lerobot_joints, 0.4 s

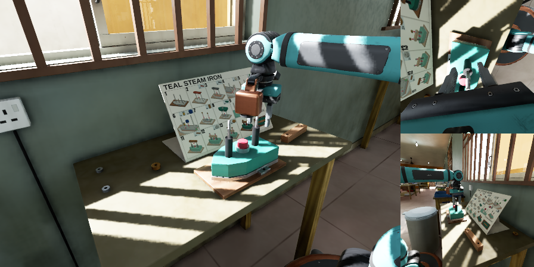R joints -21 -20 107 0 92 -102, 421 138 155, 0 0 -100, -84 -55 0, 47. Camera -101 584 448, 82 -37 -44, -43 -90 -5
{"j1.pos": -20.9, "j2.pos": -20.0, "j3.pos": 107.5, "j4.pos": 0.0, "j5.pos": 92.5, "j6.pos": -102.3, "grip.pos": 43}

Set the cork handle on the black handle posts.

{"j1.pos": -5.6, "j2.pos": -18.7, "j3.pos": 105.3, "j4.pos": -0.1, "j5.pos": 93.2, "j6.pos": -111.5, "grip.pos": 43}
